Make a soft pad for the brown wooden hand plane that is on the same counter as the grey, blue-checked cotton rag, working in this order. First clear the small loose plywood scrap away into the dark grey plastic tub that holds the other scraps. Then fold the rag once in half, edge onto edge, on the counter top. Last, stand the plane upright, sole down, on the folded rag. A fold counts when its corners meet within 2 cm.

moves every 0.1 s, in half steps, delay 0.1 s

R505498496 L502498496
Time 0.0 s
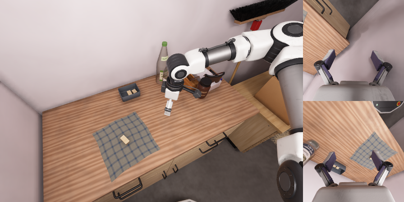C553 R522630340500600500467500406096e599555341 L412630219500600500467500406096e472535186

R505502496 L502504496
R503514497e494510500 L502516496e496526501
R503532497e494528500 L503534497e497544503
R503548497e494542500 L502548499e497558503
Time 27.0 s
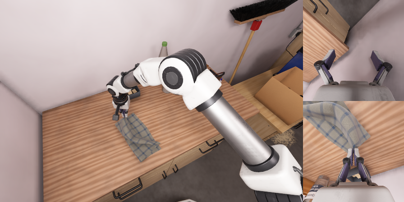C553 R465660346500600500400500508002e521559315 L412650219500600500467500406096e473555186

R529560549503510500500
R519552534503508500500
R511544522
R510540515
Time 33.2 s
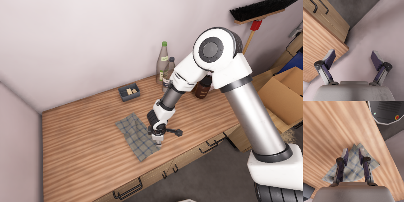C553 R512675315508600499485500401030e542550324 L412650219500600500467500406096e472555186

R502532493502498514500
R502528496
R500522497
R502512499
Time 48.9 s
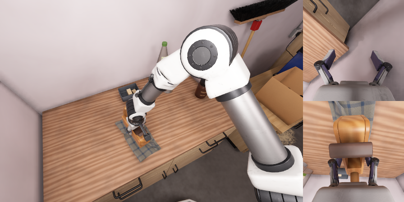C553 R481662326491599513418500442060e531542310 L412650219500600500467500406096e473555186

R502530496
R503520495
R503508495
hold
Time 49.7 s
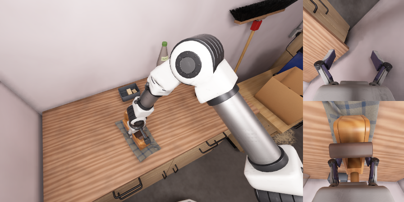C553 R481669326491599513418500442060e526547311 L412650219500600500467500406096e472555186

hold
hold
hold
hold
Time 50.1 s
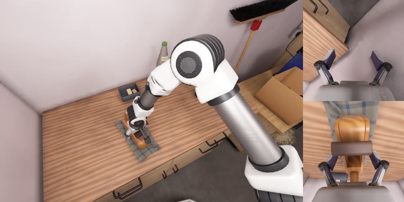C553 R481669326491599513419500442088e526547311 L412650219500600500467500406096e472555186

hold
R502496496
R503480495
R505460496
R505434496
R505416496500500500503
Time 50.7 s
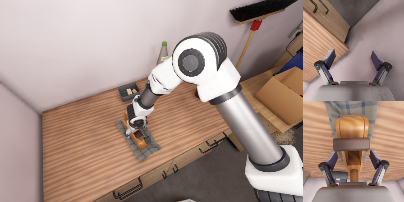C553 R481666325491599513419500442088e528545311 L412650219500600500467500406096e472555186

R509402492
R515398487500500500506
R523402481
R527414477
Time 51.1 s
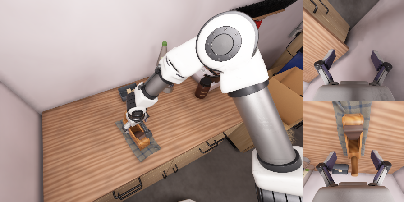C553 R483649325490599513419500442094e539534308 L412650219500600500467500406096e472555186

R526436478
R520456483
R511478491
hold
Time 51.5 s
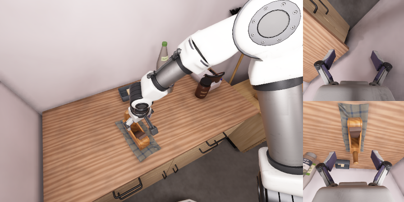C553 R487636321490599513419499442094e549526305 L412650219500600500467500406096e472555186

hold
hold
hold
hold
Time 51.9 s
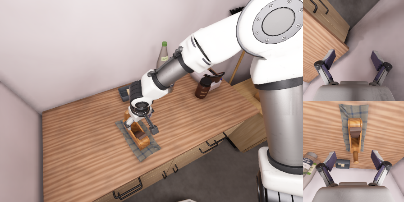C553 R487634321491599513419500442094e549526305 L412650219500600500467500406096e472555186

hold
hold
hold
hold
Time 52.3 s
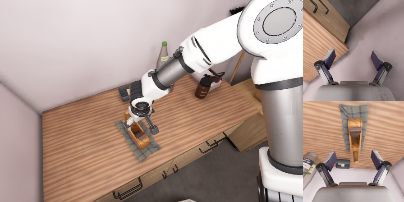C553 R488634321491599513419500442094e549526305 L412650219500600500467500406096e472555186

hold
hold
hold
hold
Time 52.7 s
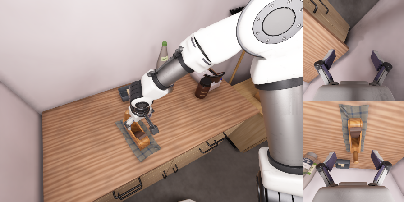C553 R487634321491599513419500442094e549526305 L412650219500600500467500406096e472555186

done
